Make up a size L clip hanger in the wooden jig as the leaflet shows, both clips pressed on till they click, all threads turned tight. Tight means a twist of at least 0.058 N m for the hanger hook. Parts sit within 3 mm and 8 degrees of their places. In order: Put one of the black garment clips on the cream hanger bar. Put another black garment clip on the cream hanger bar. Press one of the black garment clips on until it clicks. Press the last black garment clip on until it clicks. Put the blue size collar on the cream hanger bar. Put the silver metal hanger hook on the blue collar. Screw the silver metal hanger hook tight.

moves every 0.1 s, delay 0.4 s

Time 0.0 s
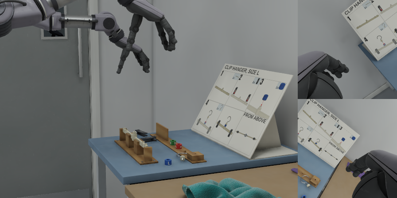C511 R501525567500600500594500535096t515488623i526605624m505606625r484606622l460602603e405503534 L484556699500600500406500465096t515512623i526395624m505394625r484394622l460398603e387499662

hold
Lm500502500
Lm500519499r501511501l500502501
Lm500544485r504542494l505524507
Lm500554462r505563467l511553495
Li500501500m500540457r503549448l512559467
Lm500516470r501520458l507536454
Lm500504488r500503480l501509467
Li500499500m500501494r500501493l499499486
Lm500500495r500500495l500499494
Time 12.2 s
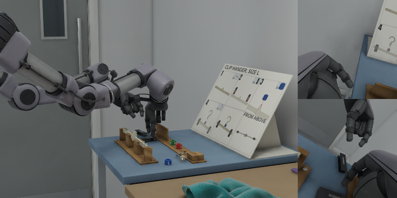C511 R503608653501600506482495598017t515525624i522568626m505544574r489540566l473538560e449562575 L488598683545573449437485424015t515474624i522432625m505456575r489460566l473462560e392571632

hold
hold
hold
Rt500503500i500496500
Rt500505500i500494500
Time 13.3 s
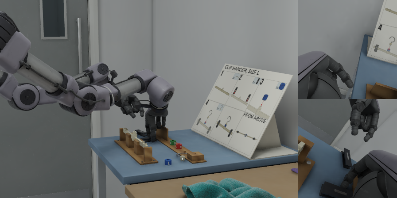C511 R503613653501600506482495598009t515529624i522563626m505544574r489540566l473538560e449563574 L488599683545573449437485424015t515474624i522432625m505456575r489460566l473462560e392571632

Rt501509497i499491496m500500497r500500497l500500497
Ri499492497m500500497r500500497
R502497497500501500500t501507498i499493498m500500497r500500497l500500498
R504492493500505500500t501505499i499495499m500500497r500500497l500500498
R507491487499510500500m500500497r500501498l500500498
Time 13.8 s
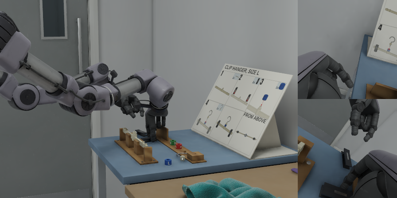C511 R503613653501600506482494598006t515530624i521559626m505544573r489540565l473538558e449563574 L488599683545573449437485424015t515474624i522432625m505456575r489460566l473462560e392571632

R509495480499516500500l500501498
R511499474499519500500l500501499
R511501471499520500500
R510501471500520500500t502507499i499493498r500500499
R507501472501519499500i499492497m500500499l500500499
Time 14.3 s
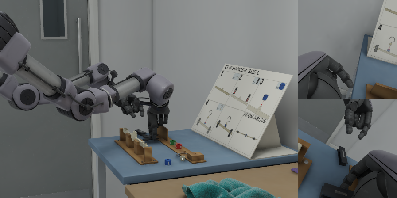C511 R505610648501600505496495600006t514531624i521559626m505544568r489541560l473538555e446568571 L488598683545573449437485424015t515474624i522432625m505456575r489460566l473462560e392571632

R505504477501515499500t502508498i499491497m500501498r500501498
R503508484500509500500t502509498m500500497r500501498l500501498
R502508492500505500500m500500497r500501498
Rt502506498i500495498m500500499
R500501500t502505499m500500501r500500501l500500501
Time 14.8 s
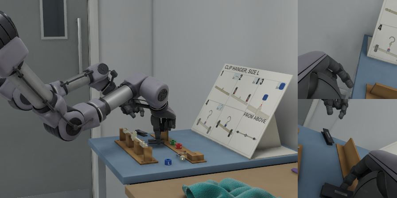C511 R510611633504600505529494595006t515530625i521558626m505544567r488541559l473539554e439580563 L487599683545573449437485424015t515474624i522432625m505456575r489460566l473462560e392571632

Rt501505499m500500503r500499502l500499502
Rr500499502
Rt501503499i500497499m500500501r500500501l500499500
Rt500501500i500501500m500500498r500501499l500501499
Rt501500500r500501498
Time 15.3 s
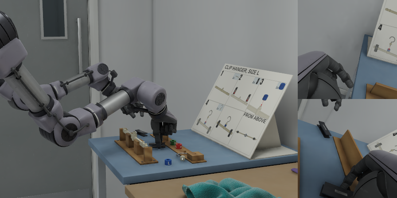C511 R510613631504600505534494594006t515530624i521559626m505544566r488542559l472539553e438581561 L488599683545573449437485424015t515474624i522432625m505456575r489460566l473462560e392571632

Rt500499500i500501500l500501499
hold
Rt500499500i500501500
Rt500495500i500505500r500500501
Rt500494500i501507500m500500504r500499504l500499503
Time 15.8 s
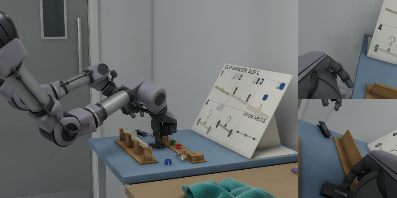C511 R510613631504600505534494594008t515529625i522561626m505544565r488542558l472540553e438581561 L488599683545573449437485424015t515474624i522432625m505456575r489460566l473462560e392571632

Rm500500506r500498506l500499504
Rm500500506r500498506l500499504
Rm500500505r500499504l500499504
hold
R500498500m500500502r500500501l500499502
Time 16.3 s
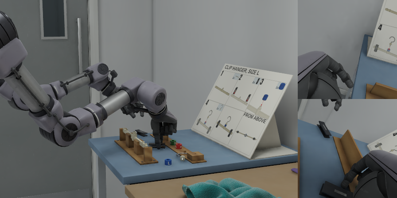C511 R510613631504600505534494594016t515524625i522566626m505544567r488541560l473539554e438581561 L488599683545573449437485424015t515474624i522432625m505456575r489460566l473462560e392571632

R500495500r500500501
R500492500t500501500
R500490500
R503491500500500506500t500502500
R508493500501500516500
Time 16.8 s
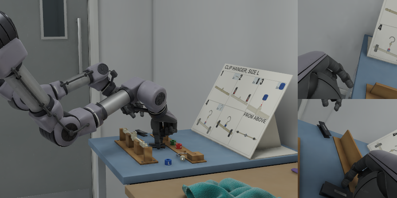C511 R510612631504600505534494594018t515523625i522568626m505544574r489540565l473538559e438581561 L488599683545573449437485424015t515474624i522432625m505456575r489460566l473462560e392571632

R513495499502500524500
R514496499502500527500
R510498498502500521500
R504499499
hold
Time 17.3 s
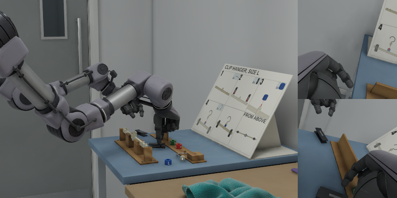C511 R511608631489599506534498594016t515525625i522568626m505544574r489540566l473537559e443578561 L487599683545573449437485424015t515474624i522432625m505456575r489460566l473462560e392571632

hold
R500500500500500500500
L500505499t500501500
L498513498
L497519497499500499500
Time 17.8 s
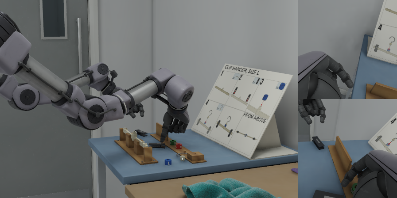C511 R514607631466594508534504594016t515525625i522568626m505544574r489540566l473537559e457570560 L487599683545573449437485424015t515474624i522432625m505456575r489460566l473462560e392571632

L497519497
L499514499
L500507500
hold
hold
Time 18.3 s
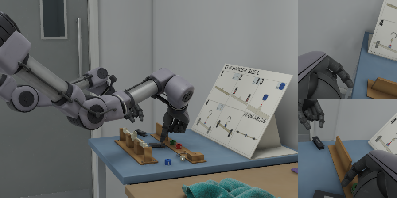C511 R514607631466594508534505594016t515525625i522568626m505544574r489540566l473537559e457570560 L487604682546572448437485424016t515475624i522432625m505456575r489460566l473462560e391573631

hold
R499506499500504500500 L500504499
R498512498500507500500 L501508498
R497514498 L501512497
R497512499500502500500 L501514496501499501500
R499508500 L503513497
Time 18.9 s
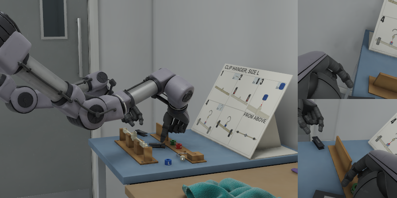C511 R514607631466594508534504594016t515525625i522568626m505544574r489540566l473537559e457570560 L487607682546572448437485424016t515475624i522432625m505456575r489460566l473462560e390574631

R500505500500501500500 L502510497500500500500
L501506499
L500504500
hold
hold
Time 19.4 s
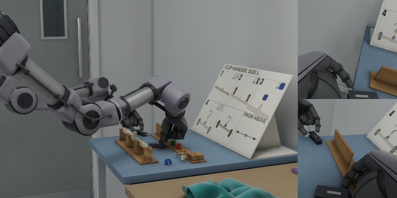C511 R513613630467594510540504592016t515525625i522568626m505544574r489540566l473537559e454573558 L487613680546573449438485423016t515475624i522432625m505456575r489460566l473462560e390574630

hold
Rt500504500i500495500 Lt500497500i500502500
Rt500505500i500494500 Lt500496500i500504500
Rt500505500i500494500
Rt500505500i500494500 Lt499496500i499504500
Rt499505500i499494500 Lt499496500i499504500
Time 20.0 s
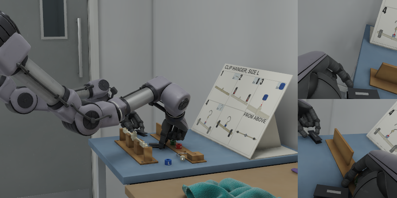C511 R513613630467594510541505591015t515525625i522567626m505544574r489540566l473537559e454573558 L488614680546573449437485423015t515475624i522433625m505456575r489460566l473462560e390574630

Rt499506500i499493500 Lt499496500i500504500
Rt500504498i500495498 Lt499495500i499504500
Rt500507498i499494497m500500497r500500497l500500498 Lt499495500i499504500
Lt499498499i500502499
Rt501505499i500497499m500500497r500500497l500500497 L500501499t500493498i500505498m500500498r500500498l500500498
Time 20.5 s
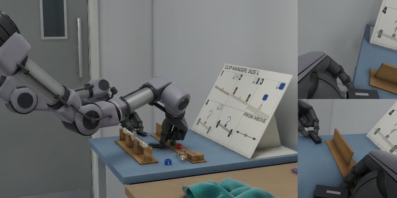C511 R513613630467594510541505591007t515530625i522560627m505544574r489540566l473537559e454573558 L488614680546573449437485423008t516471624i522439625m505456575r489460566l473462560e390574630

R500491500501499497500i500496499m500500497r500500497 L500492500502502500500m500500497r500500497
R502475500502497493500m500500497r500501498l500501498 L500475500506505499500t500493498i500505498m500500497r500500497l500500497
R504463501503494486500r500501498 L502462500513511497500t501495499i500505499m500500497r500500497
R506461501506491477500 L505462496520518496500t501496499i500504499m500500497r500500497l500500498
R505465501508488470500 L507466493525524495500m500500497r500499498l500499498
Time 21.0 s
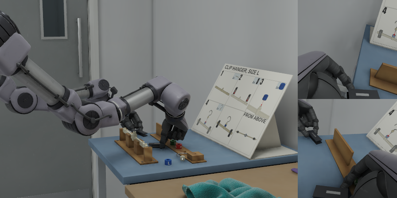C511 R513613630467594510541504591006t515531625i521559626m505544571r489540563l473537557e454573558 L488614680546573449437485424006t516469625i522441625m505456573r489460565l473462559e391574630

R505471500508487468500 L506471492526525495500
R505473501508486466500 L507473492527526495500
R506475500508487466500 L507474492527525495500
R507477500509487467500 L507475491527525494500
R507479500509487467500 L506477491527525494500
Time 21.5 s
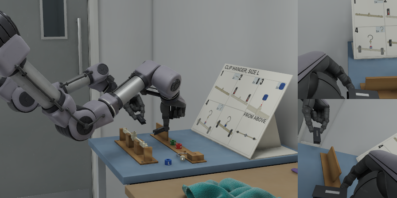C511 R517595631502598517524483596005t515531625i521559626m505544568r488541560l473538555e449577558 L489597678537585462418511444005t515468624i522440625m505456568r489459561l473462555e392573629

R507481499508487468500 L506479492527525495500
R507482500508487469500 L505480492526524495500
R506486500506490476500t501506498l500500499 L504484494520519496500
R503494499503496489500i499495498m500500499 L502493497509509498500
R501499500501499497500t501505498r500500499
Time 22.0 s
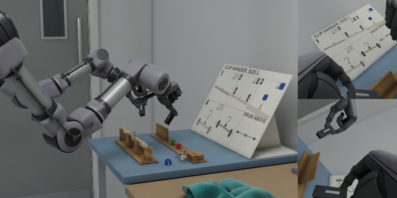C511 R522582632551577538484465592005t515531625i521559626m505544568r488541560l473538555e442584554 L493585675535593491406535498005t515468624i522440625m505456568r488459561l473461555e396569629

R500500501t501504499i499496498
L500500500500500500500
Rm500500501r500500501
hold
B497502498
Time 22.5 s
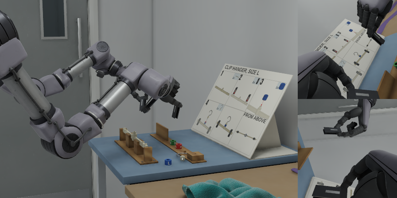C511 R524577632565558549465466587005t515531624i521558625m505544567r488541560l473538554e441587549 L494579674539592504410536526005t515468624i522440625m505456568r489459561l473461555e398567629

B487507491
L499501500 B474514482
B461521473
B453526468
B448529466
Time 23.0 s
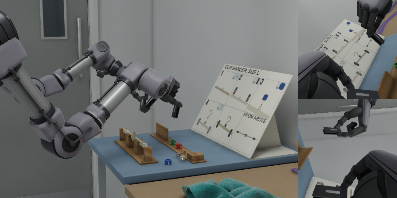C511 R524576631565558549465466587005t515531624i521559625m505544568r488541560l473538554e439587548 L494579673539592504411536527005t515468624i522440625m505456568r488459561l473461555e397567628

B449528466
B455524470
B465519476
B478512484
B492505494
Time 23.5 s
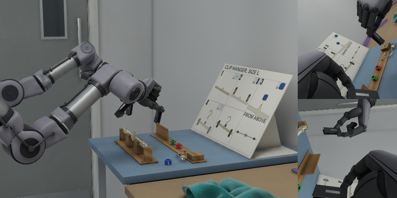C511 R504577607570559541475466591005t515531624i521559625m505544568r488541560l473538554e412587534 L479580652539592500414536537005t515468624i522440625m505456568r488459561l473461555e378566619

hold
Lt502496499i499505498
hold
hold
hold
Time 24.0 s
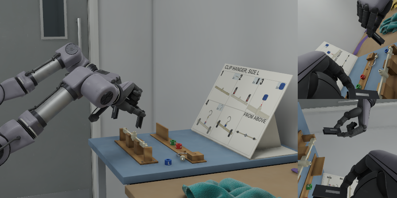C511 R495577598572558537480466592005t515531624i521559625m505544568r488541560l473538554e399587530 L472579644539592498416536541005t515468624i522440625m505456568r489459561l473461555e370567616

hold
R500501500500500499500 L501500500502502499500
R499506497500500492500 L503503497511509494500
R499513494499500485500 L505506495521517489500
R498520493499500483500 L507509493526521486500
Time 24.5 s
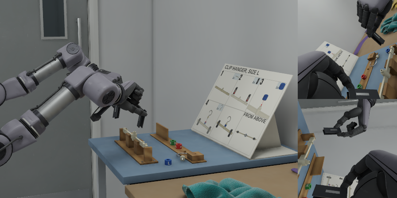C511 R495577598572558537480466592005t515531624i521559625m505544568r488541560l473538554e399587530 L472579644539592498416536541005t516469624i522441625m505456568r488459561l473461555e370567616

R499523494499500484500 L508511493527522484500
R500520496500500490500 L507516494523518486500
R500516498500500495500 L506520496518513489500
R500510499 L504514498511508493500t500494499r500500499
R500503500 L501505500t500495499
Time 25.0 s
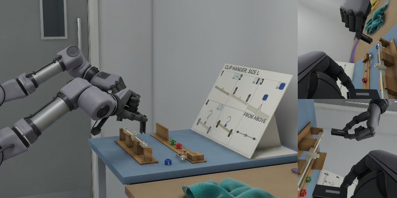C511 R495582596582543537474472592005t515531624i521559625m505544568r488541560l473538554e394590527 L476582643555583513436531570005t516469624i522441625m505456568r488459561l473461555e370567615

Li500504499
L500500500
R501500500 Lt501496499
R502500501498500503500 L502501501500499502500
R503500501496499505500 L504501502501498504500
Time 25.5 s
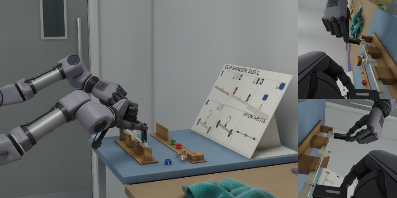C511 R495587595585537537472474592005t515531624i521559625m505544568r488541560l473538554e391592524 L478587642568570520453522585005t516468625i522441625m505456568r488459560l473461555e368570614

R503500501496499504500
R502500500498500502500
hold
Rt502504499
hold
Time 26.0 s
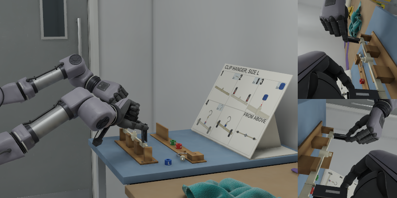C511 R496588595583542536472476593005t515531624i521559625m505544568r488541560l473538554e392591525 L479588642565573522450519585005t516468624i522441625m505456568r488459560l473461555e369568614

hold
hold
R499502500499500499500 L500502501500500501500
R499503500498499498500 L500503501500501501500
R499503501498499498500 L500504501
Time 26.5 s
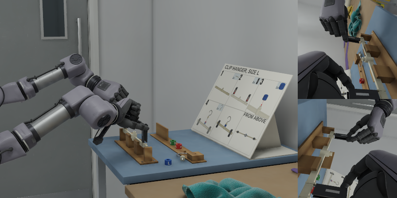C511 R496588595583544535473476593005t516531624i521559625m505544568r488541560l473538554e393591525 L479588642565573522450519585005t516468624i522441625m505456568r488459560l473461555e369568614

R500503500 L500504500
R500504500 L500504500
R500504500 L499503500
L500502500
L500501500
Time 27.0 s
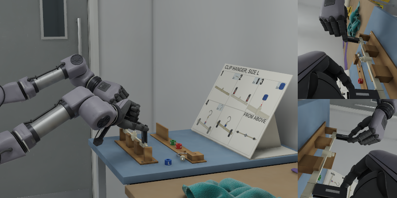C511 R496589596583542535471479593005t516531624i521559625m505544568r488541560l473538554e393591525 L479589642565573521451519585005t516468624i522441625m505456568r488459560l473461555e370568614

hold
hold
R500504500 L500504500
R500508499 L499508500
R500512499 L499512500
R500514500 L500513500500500499500
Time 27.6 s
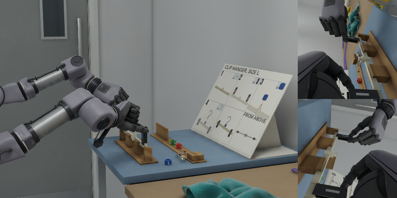C511 R496590596583543535471479593005t516531624i521559625m505544568r488541560l473538554e393591525 L479590642565573521451519585005t516468624i522441625m505456568r488459560l473461555e369568614

R500514500 L500513500
R500511500 L500512500
R500509500 L500509500
R500506500 L500506500
Rt500505499i500497499
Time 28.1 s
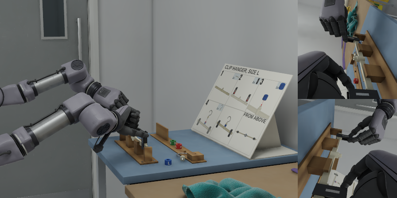C511 R496595595583543535471479593005t516531624i521559625m505544568r488541560l473538554e392592524 L479595642565573521451519585005t516468624i522441625m505456568r488459560l473461555e368569614

hold
hold
Rt500502500i500498500 Lt501498499i500502499
Rt501499500i500499500 Lt500501500i500501500
Ri500500499 Li500499500
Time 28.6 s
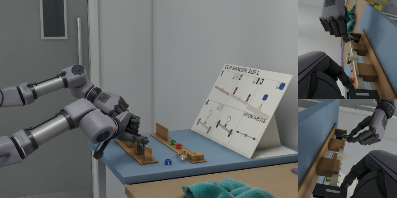C511 R496598595583542535471479593005t516532624i522559625m505544568r488541560l473538554e391592524 L479598642565573521451519585005t516468624i522441625m505456568r488459560l473461555e368570615

Rt500499500i500501500 Li500499500
Rt500499500 Lt500501500i500499500
Rt500498500i500502500 Li500498500
Rt500496500i500503500 Lt500504500i500496500
Rt500498500i501504500m500500503r500499503l500499503 Lt500503500i501496500m500500502r500501502l500500502
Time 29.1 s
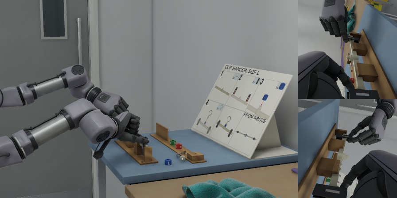C511 R496598595583543535471479593007t516530624i522560625m505544568r488541560l473538554e391592524 L479598642565573521451519585007t516470625i522440625m505456568r488459560l473461555e368570615

Ri500504500m500500504r500499504l500499504 Li500497500m500500504r500501504l500501503
Rt499500500m500500504r500499504 Li500498500m500500505r500501505l500501504
R499499500m500500503l500500502 L499498500
R497496499m500500502r500500502 L498495499t499500500m500500502r500500502
R494492498l500500501 L496491498
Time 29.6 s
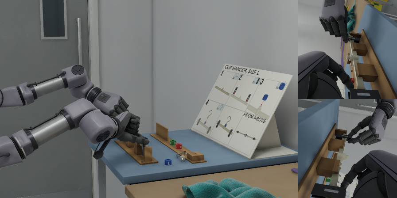C511 R496598595583543535471479593012t516527624i522564625m505544570r489540562l473538556e391592524 L479598642565573521451519585012t516473625i522435625m505456569r489460561l473462556e368570615

R491489497 L494488498m500500501
R492490497 L495489498
L497494499
hold
hold
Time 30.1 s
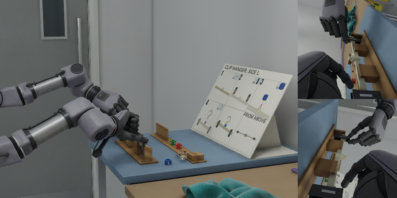C511 R494596595583542535471479593013t515527624i522566625m505544574r489540566l473537559e390593524 L478596642565573521451519585013t515473625i522434625m505457574r489460565l473462559e367571613

hold
R499493500499508509500t500503500i500497500 L500495500498499502500t500496500i500502500
R498487500497516519500t500505500i499496500 L500490500496497505500t500494500i499504500
R500485503497522524500t500505500i499496500 L502489501493495507500
R504489504496523526500t500504500i499496500 L504492502491494509500t500495500i499504500
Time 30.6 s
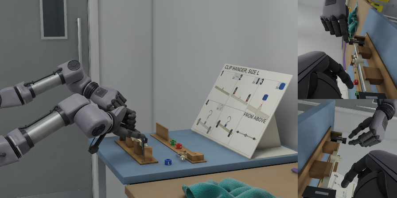C511 R493594594583543535471479593013t515527624i522566625m505544574r489540566l473537559e389593523 L476593641565573521451519585013t515473625i522434625m505456574r489460566l473462559e367571613

R507492503496524527500t500504500i499496500 L505496501490493510500t500495500i499504500
R509493502496524527500t500504500i499495500 L506496502490492510500t500495500i499504500
R509495503496524526500t500504500i499495500 L505498502490492510500t500495500i499505500
R509497503496523527500t500504500i499495500 L505499503490492510500t500495500i499505500
R510499503496523526500t500504500i499495500 L505501503491492510500t500495500i499505500
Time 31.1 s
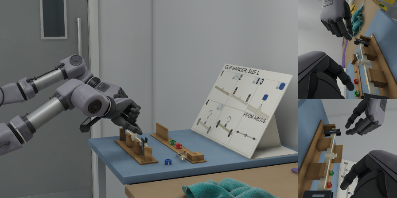C511 R492591594572568512504479598005t515532624i522561625m505544574r489540566l473537559e389588538 L476590641557580518444522580005t515467625i522438625m505456574r489460566l473462559e370568614

R511501502496523526500t500504500i499495500 L504503503491492509500t500496500i499505500
R511505502496521525500t500505500 L503506502493494507500t501497499i500503499
R509509501497519522500t500503499i499495498 L501508502496496505500t501492497i500507497m500500499r500500499
R505507501499511512500t501508497i499490496m500500498r500500498l500500499 L501506501t501487495i499512495m500500497r500500497l500500498
R501504500500504504500i499491497m500500497r500500497l500500497 Lt501495499i500504499
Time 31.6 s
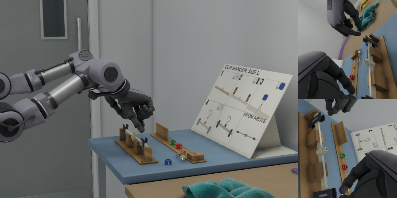C511 R496590594525595481553502585000t515539624i521553626m505544574r489540566l473537559e407569551 L479590642537592508428523565000t515459625i521446626m505456574r489460566l473462559e376557618

Rt501505499i500495499m500500497r500500497 Lt501496499m500500497r500500497l500500497
Rm500500497r500500497l500500498 Lm500500497r500499498
Rt501504499i500497499m500500497l500501498 Lm500500497r500499498l500499498
Rt501503499i500499500m500500499r500501499l500501500
Rm500500502r500500501l500500501
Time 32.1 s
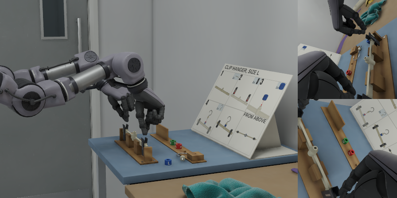C511 R498593594496597476567521571000t514541624i521550625m505544572r489540564l473537558e416558553 L479593643531595505423522560000t514456624i521448625m505456572r489460563l473462558e377555619

Rt501505499i500497499r500500502l500500502 L501500500
Rt501506498i500496498m500500501r500500501l500500501
Rm500500499r500501499l500500499 Lt501497498
Rm500500498r500501498l500500498 Li500504498
hold
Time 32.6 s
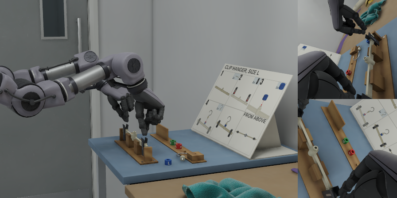C511 R498593594496597476567520571000t514540624i521550626m505544569r489540562l473538556e416558552 L479593643531595505423522560000t514457624i521447626m505456568r489459560l473461555e377555619

R500502500t501504499r500500499 L499503500t501496499i500503499
R499505500m500500499 L498507500
R498508500500501500500 L497509500500499500500
R498508500 L498508500
R499507500 L499507500
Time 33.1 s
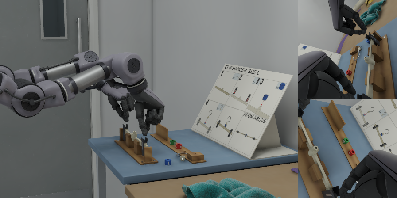C511 R498593594496597476567520571000t514542624i521551625m505544569r488541561l473538555e416558552 L480593643531595505423522560000t514458623i521448625m505456568r489459560l473461555e377555620

R500506500i500496499 L500506499
R498508499t501506498i499493498 L498508499t502492497i499508496
R496512498t502508497i500492497 L496512498t503486495i499513494m500500498r500499499l500500499
R494516497 L494516498m500500497r500499498l500499498
R493520496 L493519497m500500497r500499497
